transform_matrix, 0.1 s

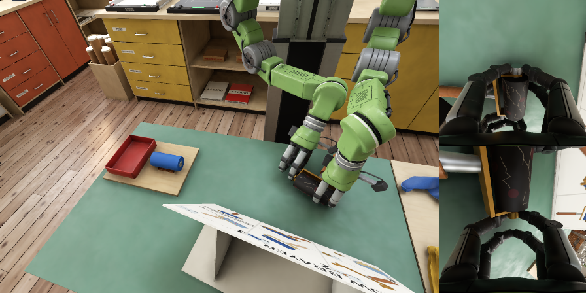R 450 -43 30, 51 -32 -80, 70 -40 60, 15, tips 19 -15 146, 18 16 146, -18 6 142, -18 -5 143. L 514 69 32, 0 0 -100, 85 -53 0, 16, tips 18 22 146, 18 -10 147, -18 -40 146, -18 36 146. Base. Camera 884 -123 603, -65 -20 -73, -21 97 -8
right matrix: 0.509 0.697 0.505 0.450 0.861 -0.398 -0.317 -0.043 -0.020 0.596 -0.803 0.030; gripper: 0.015; thumb: 0.019 -0.015 0.146; index: 0.018 0.016 0.146; middle: -0.018 0.006 0.142; ring: -0.018 -0.005 0.143
left matrix: 0.527 0.850 0.002 0.514 0.850 -0.527 -0.001 0.069 0.000 0.002 -1.000 0.032; gripper: 0.016; thumb: 0.018 0.022 0.146; index: 0.018 -0.010 0.147; middle: -0.018 -0.040 0.146; ring: -0.018 0.036 0.146
base: 0.000 0.000 0.000

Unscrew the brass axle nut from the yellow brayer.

right matrix: 0.506 0.606 0.613 0.450 0.862 -0.342 -0.373 -0.042 -0.016 0.718 -0.696 0.030; gripper: 0.000; thumb: 0.019 -0.001 0.141; index: 0.018 -0.003 0.138; middle: -0.018 -0.002 0.138; ring: -0.018 0.003 0.139
left matrix: 0.528 0.849 -0.001 0.514 0.849 -0.528 0.001 0.069 0.000 -0.001 -1.000 0.032; gripper: 0.001; thumb: 0.018 0.010 0.142; index: 0.018 0.007 0.139; middle: -0.019 -0.020 0.143; ring: -0.019 0.017 0.142
